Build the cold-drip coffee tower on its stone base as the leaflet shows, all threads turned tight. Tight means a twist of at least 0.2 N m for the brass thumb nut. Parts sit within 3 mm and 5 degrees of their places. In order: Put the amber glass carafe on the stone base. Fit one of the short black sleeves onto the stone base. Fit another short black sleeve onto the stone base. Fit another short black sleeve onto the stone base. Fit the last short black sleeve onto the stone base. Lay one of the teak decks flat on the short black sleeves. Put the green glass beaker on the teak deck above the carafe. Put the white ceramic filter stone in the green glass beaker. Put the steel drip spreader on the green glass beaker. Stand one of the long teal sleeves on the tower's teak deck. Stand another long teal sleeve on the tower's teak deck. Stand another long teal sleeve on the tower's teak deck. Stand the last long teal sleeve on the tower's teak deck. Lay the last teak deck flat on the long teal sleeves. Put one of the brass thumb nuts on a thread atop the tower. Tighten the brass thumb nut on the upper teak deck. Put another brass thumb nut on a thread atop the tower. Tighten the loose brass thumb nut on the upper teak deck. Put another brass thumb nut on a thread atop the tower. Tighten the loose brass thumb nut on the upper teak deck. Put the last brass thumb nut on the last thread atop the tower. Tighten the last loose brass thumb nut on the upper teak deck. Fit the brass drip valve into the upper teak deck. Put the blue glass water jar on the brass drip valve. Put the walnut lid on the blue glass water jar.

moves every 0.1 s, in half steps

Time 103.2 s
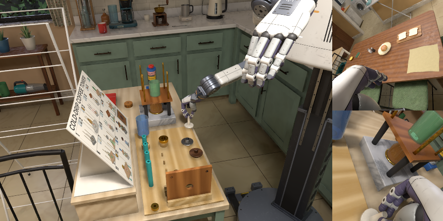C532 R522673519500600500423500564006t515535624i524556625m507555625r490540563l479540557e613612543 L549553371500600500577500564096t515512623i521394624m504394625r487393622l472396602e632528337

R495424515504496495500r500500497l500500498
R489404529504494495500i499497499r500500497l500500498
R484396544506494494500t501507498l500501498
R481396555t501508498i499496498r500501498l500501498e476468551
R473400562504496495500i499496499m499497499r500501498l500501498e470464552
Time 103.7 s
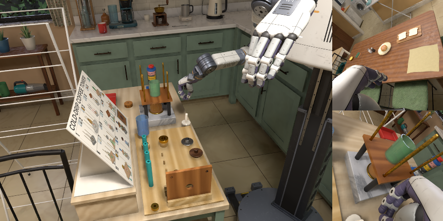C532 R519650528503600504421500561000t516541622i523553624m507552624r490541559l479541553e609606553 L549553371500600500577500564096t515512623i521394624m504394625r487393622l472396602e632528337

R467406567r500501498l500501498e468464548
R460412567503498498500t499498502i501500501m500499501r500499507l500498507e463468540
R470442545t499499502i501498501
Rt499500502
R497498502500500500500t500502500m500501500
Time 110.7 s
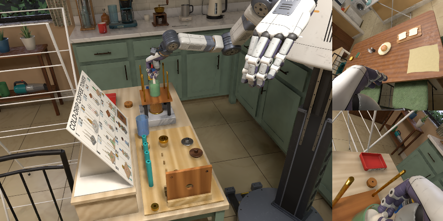C532 R480630547498600502424497564004t515536624i525554625m506555626r489542556l478542551e577598561 L549553371500600500577500564096t515512623i521394624m504394625r487393622l472396602e632527337

R499550498t501508497i498496498m500495497
R499530498t500503499i499499499m500498499
R500514500t500499500i500501500m500501500
Rt500498500i501503500m500503500
Rt500498500
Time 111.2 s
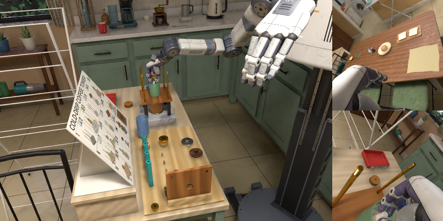C532 R480637547498600502424497564009t515533624i525557625m507557625r489542556l478542551e578600559 L549553371500600500577500564096t515512623i521394624m504394625r487393622l472396602e632528337

Ri500501500
R500500500499500498500t500501500
hold
hold
hold
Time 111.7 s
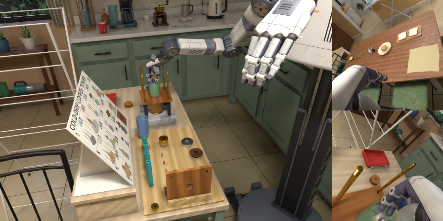C532 R480637547498600502424498564009t515534624i525557625m507558625r489542556l478542551e578600559 L549553371500600500577500564096t515512623i521394624m504394625r487393622l472396602e632528337

R501472497500498500500m500501501
R502444492500494500500t500495500i500507500m500508501r500499501l500499501
R506428466498490501500t500489500i500513500m500513500r501497503l500500503e485482513
R514436436498488501500i499512500r500499506l500499504e482488508
R525456407498486501500r500499505l501497504e482498497
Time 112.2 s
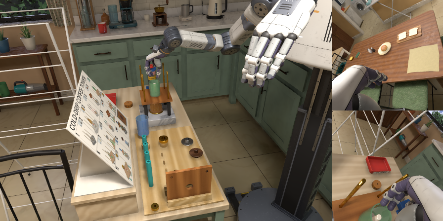C532 R482624539498600501419498559030t515524624i524569625m507570625r490540561l478541555e576597561 L549553371500600500577500564096t515512623i521394624m504394625r487393622l472396602e632528337

R535482392498486501500m500501500l501498504e485508486
R542510388499488498500r500500502e494516481
R547530390497488499500r500500502e498522476
R552546398497490499500r500500502l500500502e508528474
R556558405499490498500r500500502e515530473
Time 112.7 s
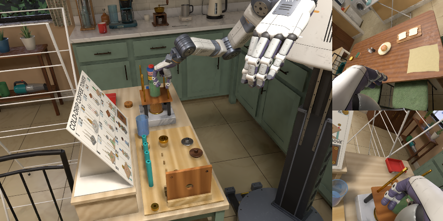C532 R493629513498600500414498551032t515523624i524570625m507570625r490540564l478539558e574602557 L549553371500600500577500564096t515512623i521394624m504394625r487393622l472396602e632528337

R559568413499492498500r500500502e522532469
R557576419499494498500e526532469
R558584425499496498500
R557588435499496498500
R557594442
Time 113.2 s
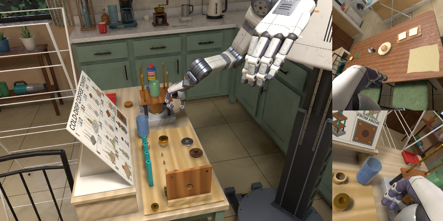C532 R507649494499600500412499547032t515523624i524570625m507570625r490540566l478539559e581610549 L549553371500600500577500564096t515512623i521394624m504394625r487393622l472396602e632527337

R553600449e539528468
R549606456499502498500e536526466
R542610464501504497500e533524465
R530598476502506499500e525520467
R518582487
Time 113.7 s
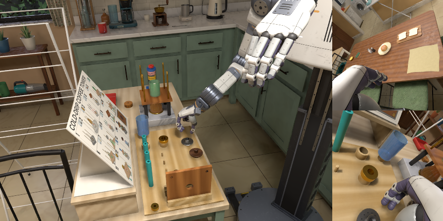C532 R517674485500600500413499549032t515523624i524570625m507570625r490540566l478539559e589616540 L549553371500600500577500564096t515512623i521394624m504394625r487393622l472396602e632527337

R507548496500502500500
hold
hold
R501500502
hold
R500506500
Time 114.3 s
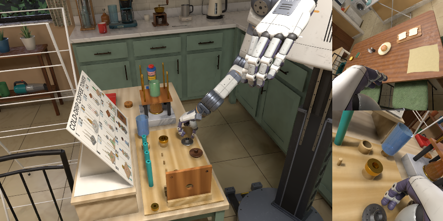C532 R518678485500600500413500550032t515523624i524570625m507570625r490540566l478539559e590617538 L549553371500600500577500564096t515512623i521394624m504394625r487393622l472396602e632528337

R498518501500502500500
R498530501t500505500i500495500m500495500
R500532500
R500526500t500505500i500495500m500494500
Rt500505500i500495500m500494500
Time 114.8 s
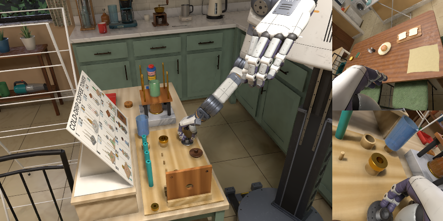C532 R518684485500600500414500550022t515528624i524565625m507564626r490540566l478539559e591618537 L549553371500600500577500564096t515512623i521394624m504394625r487393622l472396602e632528337

Rt500504500i500495500m500494500
Rt500504500i500495500m500494500
Rt500503499i500499499m500498499
Rt500508498i499498499m499498498r500500499l501500499
Rt501512496i499496498m499496497r500500497l501500497
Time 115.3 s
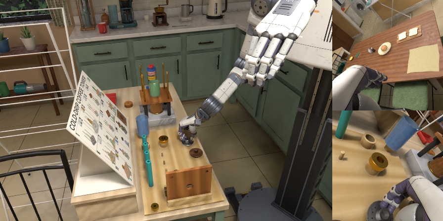C532 R518684485500600500414500550017t515530624i524563625m506561625r490540565l479539559e591618536 L549553371500600500577500564096t515512623i521394624m504394625r487393622l472396602e632528337

R500494500t501512496
R498470501500498500500i499493498m500494498r500500497
R495440503500494500500t501511497r500500497l501501498
R487410510500492500500l501501498e483480535
R479394516500490500500r500500497l500501498e473476541
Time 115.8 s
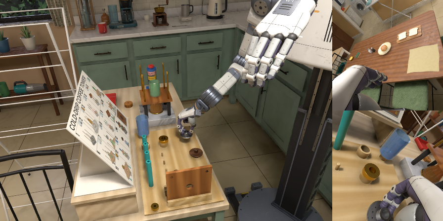C532 R516671486500600500412500547016t515531624i524562625m506560625r490540561l479540555e590616540 L549553371500600500577500564096t515512623i521394624m504394625r487393622l472396602e632528337

R468388525500492500500e464474541
R459390533502494499500r500501497l500500498e462474538
R450396542502496499500e458470536
R447404549r500501498l500501498e460468535
R443412558e463468535
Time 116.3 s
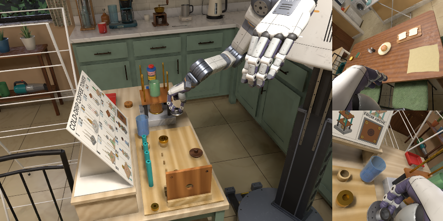C532 R505646496500600500410500543016t515531624i524562625m506560625r490541557l478541552e580609549 L549553371500600500577500564096t515512623i521394624m504394625r487393622l472396602e632527337

R443418565501504502500e464468534
R441424573501506502500t500511497r500501499l500501499
R440430580503508501500
R441442587502510499500
R444452595501512502500r499502499
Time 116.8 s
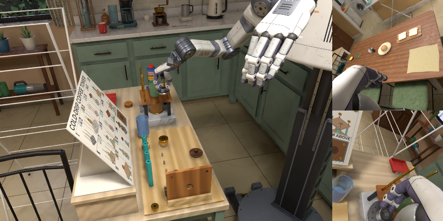C532 R492630513500600501412499548016t515531624i524562625m506560625r490542556l478542551e573601557 L549553371500600500577500564096t515512623i521394624m504394625r487393622l472396602e632528337

R448464602501514502500e495472524
R452474608503516501500e498474524
R460490611503518501500e505480520
R467506611501520502500
R480524590501518502500
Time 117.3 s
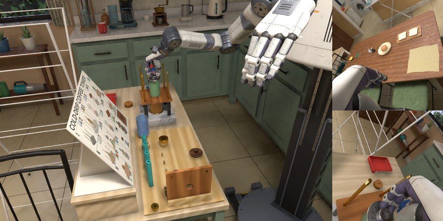C532 R481626541499600502420499560016t515531624i524562625m506560625r490543556l478542551e574596562 L549553371500600500577500564096t515512623i521394624m504394625r487393622l472396602e632528337

R491534565501514502500
R498526533
hold
R500502500502500499500
hold
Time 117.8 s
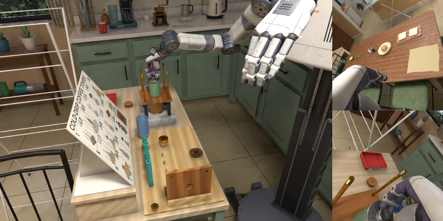C532 R480630547500600503423498564016t515531624i524562625m506560625r490543556l478542551e576597561 L549553371500600500577500564096t515512623i521394624m504394625r487393622l472396602e632528337

R500500500
R500502500
R500506500502502499500
R501510497503502498500
R499510498
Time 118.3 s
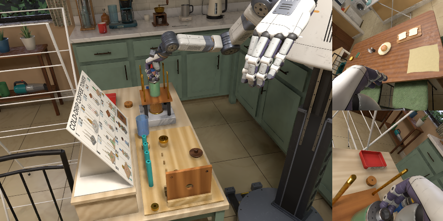C532 R480632547501600504424498565016t515531624i524562625m506560625r490543556l478542551e575597561 L549553371500600500577500564096t515512623i521394624m504394625r487393622l472396602e632528337

R499510498
R500510500
R502510499
R500510500
R500508500
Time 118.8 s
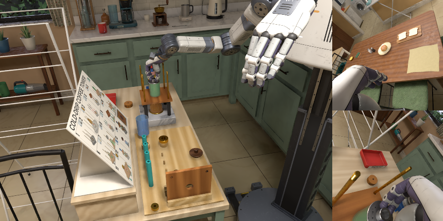C532 R480634547501600504424498565016t515531624i524562625m506561625r490543556l478542551e575598561 L549553371500600500577500564096t515512623i521394624m504394625r487393622l472396602e632528337

hold
R500500500
hold
hold
hold
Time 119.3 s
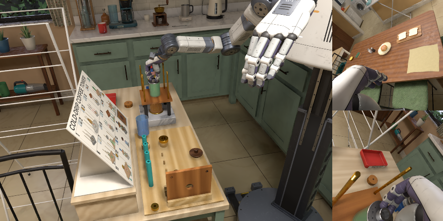C532 R480634547501600504424498565016t515531624i524562625m506561625r490543556l478542551e575598561 L549553371500600500577500564096t515512623i521394624m504394625r487393622l472396602e632528337

hold
hold
Rt501506499i500497499m500497499
R500498500t499500500i500499500m500499500
Rt500498500i500502500m500502500
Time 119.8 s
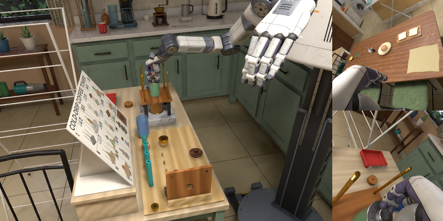C532 R480634547501600504424498565018t514529624i524562625m506561626r490543556l478542551e575598561 L549553371500600500577500564096t515512623i521394624m504394625r487393622l472396602e632528337

Rt500496500i500504500m500504500
Rt500495500i500507500m500509500r500499502l500499501
Ri500505500m500507500r501496503l501498505
Rt500498500r500499505l500499503
R500496500r500499503l501498505
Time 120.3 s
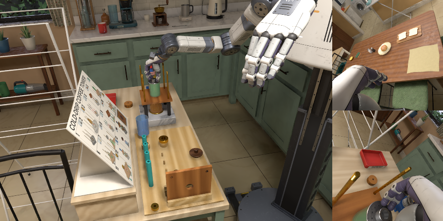C532 R480634547501600504424498565030t514524624i524569625m506570626r490541560l478541554e575598561 L549553371500600500577500564096t515512623i521394624m504394625r487393622l472396602e632528337

R502476496500498500500t501500500r500501505l501499504
R506456490500496500500t501501500m500499499r500499506l501499505
R512448465498492501500t501506499i500498500m500497499r500500504l500500502
R521454437496488500500t500503500i500497500m500497500r500500502l500500501
R524472410496484500500t500503500i500498500m500498500e488502495
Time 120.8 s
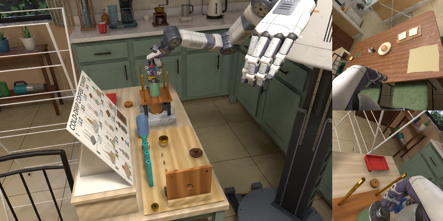C532 R483624539500600503420498560024t515528624i524567625m506567625r490541565l478539559e574597561 L549553371500600500577500564096t515512623i521394624m504394625r487393622l472396602e632528337

R522492393496484500500t500498500i500501500m500501500e481506488
R515510385498484501500t500503499i500498499m500498499e473510481
R509518387498484501500t500499500i500499500m500499500
R502528386497484499500
R496532389496484500500m500501501
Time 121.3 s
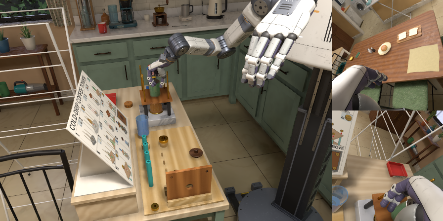C532 R486627511499600501412499548024t515528624i524566625m506566625r490541566l478539559e568600556 L549553371500600500577500564096t515512623i521394624m504394625r487393622l472396602e632528337

R490538390496486500500
R487540392497486499500
R480544394497488499500
R476546394497488499500
R471550397500490500500
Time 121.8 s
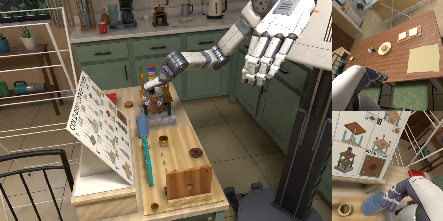C532 R481638485500600499408500539024t515527624i524566625m506567626r490541566l478539559e558607541 L549553371500600500577500564096t515512623i521394624m504394625r487393622l472396602e632528337

R467552399500492500500
R465554403500494500500e466518416
R462554406500494500500e468512417
R465548423e474508427
R473540442500498500500
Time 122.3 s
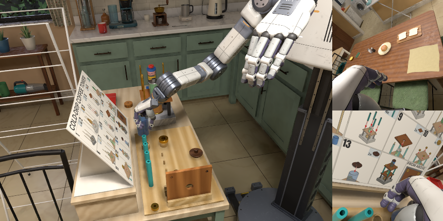C532 R473650463500600500406500534024t515527624i524566625m506567626r490541566l478539559e550611520 L549553371500600500577500564096t515512623i521394624m504394625r487393622l472396602e632527337

R484526468
hold
hold
hold
hold
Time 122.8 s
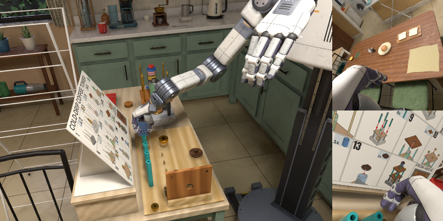C532 R471653461500600500406500534024t515527624i524566625m506567626r490541566l478539559e549611516 L549553371500600500577500564096t515512623i521394624m504394625r487393622l472396602e632528337

hold
R498514501
R498528501t500504500i500495500m500495500
R501536502
R500534500t500504500i500495500m500494499
R500522500t500503500i500495500m500494499
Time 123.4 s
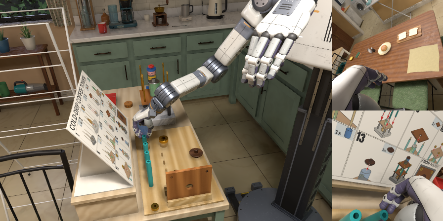C532 R471658461500600500406500534016t515531624i524561625m506562625r490541566l478539559e550612515 L549553371500600500577500564096t515512623i521394624m504394625r487393622l472396602e632528337

Rt500503500i500495500m500495500
Rt500499500i500495500m500501500
Rt500504499i499498499m500499499
Rt501513496i498495498m500495497r500500498l500500498
R500488500i499496498r500500497l501500497
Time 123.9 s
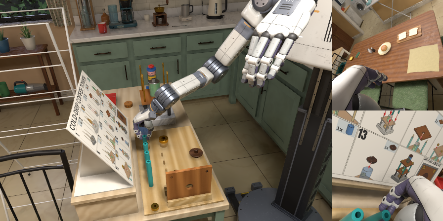C532 R471660461500600500406500534012t515531624i524558626m506559625r490541566l478539559e550612515 L549553371500600500577500564096t515512623i521394624m504394625r487393622l472396602e632528337

R500464500t501514496i499494498m500494498
R498436501i499493497r500500497l501501497
R499418503t501514495i498492497m499493497r500500497
R495408515t501514496m499492497l500500498e476480518
R484400537498500501500t502515495r500500497l500500498e472472532
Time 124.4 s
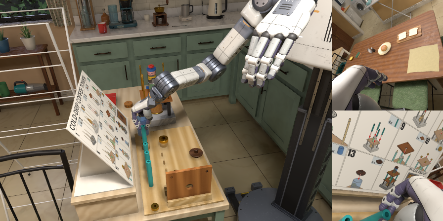C532 R471645462500600500406500534010t515533624i524558625m506558625r490540560l479540555e547610517 L549553371500600500577500564096t515512623i521394624m504394625r487393622l472396602e632528337

R473402562t502516495i498491497l500500498e473468545
R470412580497500499500r500501497l500501498e479466556
R470424593497500499500m500492496l500501498
R470430600497498499500
R473436605497496499500t501516495r499501499l500501499
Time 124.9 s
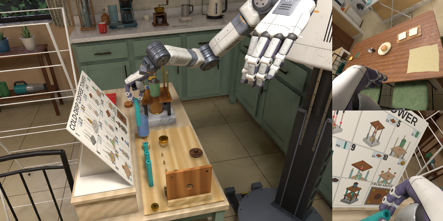C532 R464624481500600498406501534010t516533624i523558625m506558625r490541557l478541552e543602531 L549553371500600500577500564096t515512623i521394624m504394625r487393622l472396602e632528337

R476438606498494501500
R479442609500494500500
R483442611500492500500t501517494r500501499
R486444612500492500500t501520493i498490496m499491496
R490446612500490500500t501521492i498489496m499490495
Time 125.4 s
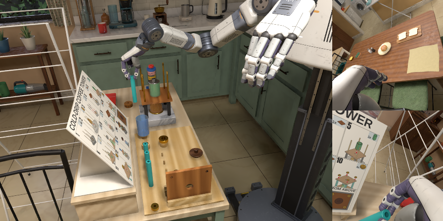C532 R459610507500600496404501528010t516534624i523558625m506558625r490542556l478542551e546593547 L549553371500600500577500564096t515512623i521394624m504394625r487393622l472396602e632528337

R493446612502490499500
R497446612502488499500
R500448613502488499500
R505448613502488499500
R508448615502488499500
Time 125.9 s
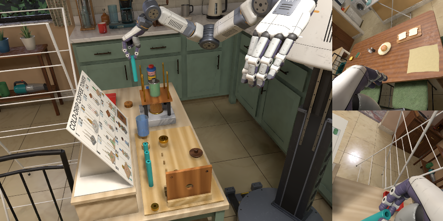C532 R458598532501600497402501520009t515534624i523558625m505558625r490543556l478542551e551587557 L549553371500600500577500564096t515512623i521394624m504394625r487393622l472396602e632528337

R513448615504488500500
R516456604504488500500
R516468588504490500500
R513482559502492499500t501519493
R507492528
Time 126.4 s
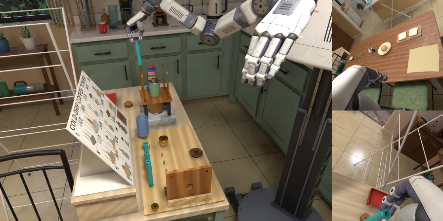C532 R462587558501600499400501509008t515535624i524558625m505558625r490543556l478542551e553584561 L549553371500600500577500564096t515512623i521394624m504394625r487393622l472396602e632528337

R502498508
hold
hold
R500500500501500502500
R502504499501500506500
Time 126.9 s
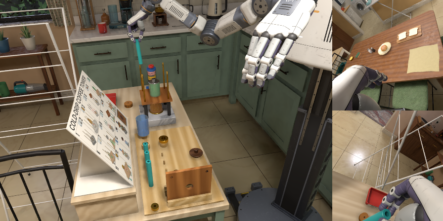C532 R462587559501600500400501509008t515535624i524558625m505558625r490543556l478542551e554584562 L549553371500600500577500564096t515512623i521394624m504394625r487393622l472396602e632528337

R505508497504500511500
R505512497504500511500
R503512498502500508500
R500514500
R500514500500504500500
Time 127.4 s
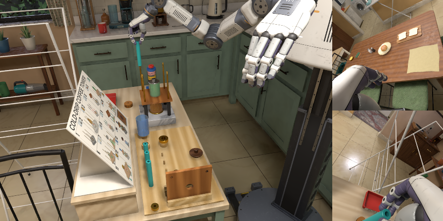C532 R463590559494600502401494509008t515535624i524558625m505558625r490543556l478542551e557589561 L549553371500600500577500564096t515512623i521394624m504394625r487393622l472396602e632528337

R500514500500512500500
R500514500500524500500e506506499
R499512498500532500500e503504498
R499512498500536500500e498504497
R499508498500528500500e498504497
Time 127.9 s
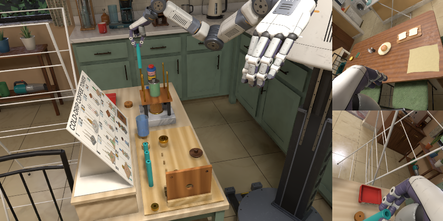C532 R463593559495600503405494531008t515535624i524558625m505558625r490543556l478542551e558590560 L549553371500600500577500564096t515512623i521394624m504394625r487393622l472396602e632528337

hold
hold
hold
hold
R502522499
R500546500
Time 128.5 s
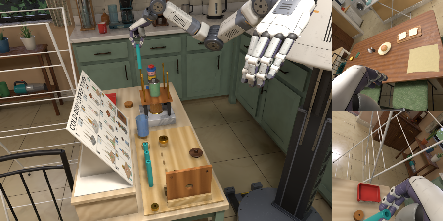C532 R463594559495600503406494534008t515535624i524558625m505558625r490543556l478542551e558590559 L549553371500600500577500564096t515512623i521394624m504394625r487393622l472396602e632528337

R500570500
R501576502
R501582502
R500582500
R500582500
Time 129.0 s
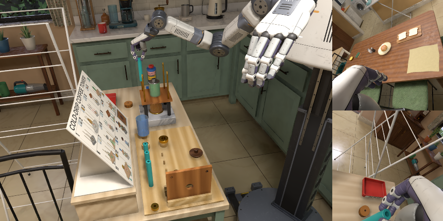C532 R463613559495600503406494534008t515535624i524558625m505558625r490543556l478542551e564598556 L549553371500600500577500564096t515512623i521394624m504394625r487393622l472396602e632528337

R502578499
R502560499t501518493i498488495
R500540500t500514495i498491496m500492496
R500520500t500505499i499497499m500497499
R500510500t500499500i500502500m500501500
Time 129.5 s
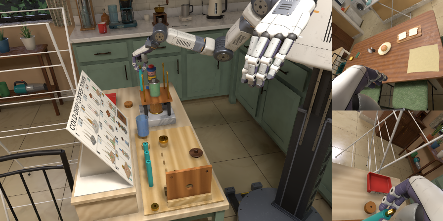C532 R463626559495600503406494534009t514534624i524557625m505558625r490543556l478542551e568602553 L549553371500600500577500564096t515512623i521394624m504394625r487393622l472396602e632528337

Rt500497500i500504500m500503500
Rt500496500i500505500m500505500
hold
Ri500504500m500503500r500500501l500500501
Rt501499500m501502500r500500503l501498503
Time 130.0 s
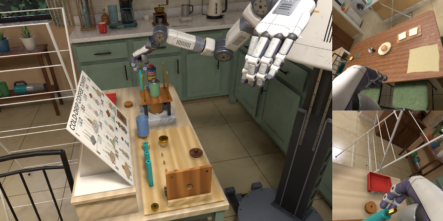C532 R463626559495600503406494534019t514530624i524564625m505564625r490543556l478542551e568602553 L549553371500600500577500564096t515512623i521394624m504394625r487393622l472396602e632528337

R502484499r500499503l500499503
R501458497r500498506l501498505e492484514
R498436480500496500500t500498500i500501500m501502500r500499504l500499503
R496430454502492499500r500500504
R497442423501490497500r500500502l500500502
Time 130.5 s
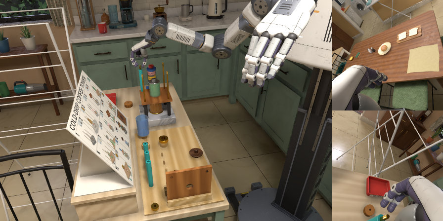C532 R463618557495600503406494533022t515528624i524566625m506566625r490541562l478539556e565599555 L549553371500600500577500564096t515512623i521394624m504394625r487393622l472396602e632528337

R497460398501488497500r500500502
R500484383501486497500r500500502
R502502379501484497500l501500502
R505516380501482497500r500499501
R506524381499482498500r500499501
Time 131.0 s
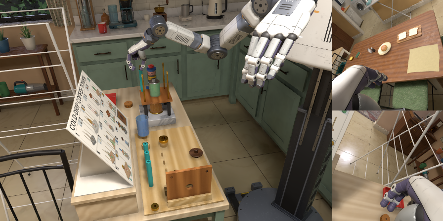C532 R463613528497600504402496520024t515528624i524566625m506566625r490541565l479539559e558599551 L549553371500600500577500564096t515512623i521394624m504394625r487393622l472396602e632528337

R507530383499482498500
R508536385499480498500e484512472
R510540386499478498500
R511546387499478498500
R512548389499478498500
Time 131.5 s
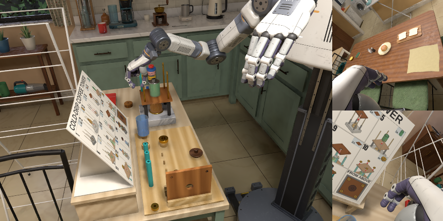C532 R465621500498600504400497503024t515528624i524566625m506566625r490540566l479539560e554603543 L549553371500600500577500564096t515512623i521394624m504394625r487393622l472396602e632528337

R513550391499478498500
R514552393497476499500
R515556394497476499500
R516560396497478499500
R516562396496478498500
